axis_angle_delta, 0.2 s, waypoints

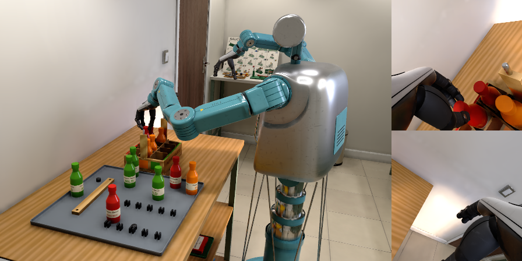R 493 -244 323, 0 0 -100, 100 0 0, 96, tips 15 -12 123, 21 106 124, 4 106 125. L 606 244 146, -2 1 -100, -100 -2 2, 17, tips 16 -31 124, 21 -63 125, 4 -63 125. Base. Camera -379 1369 664, 51 -79 -33, -83 -55 4

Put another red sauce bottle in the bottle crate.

right position: 0.0 0.0 0.0
left position: 0.0 0.0 -1.4; rotation: 0.12 -0.99 -0.01 0.1; gripper: 0.2; thumb: 0.0 -1.3 -0.4; index: 0.0 0.7 -0.2; middle: 0.0 0.6 -0.3
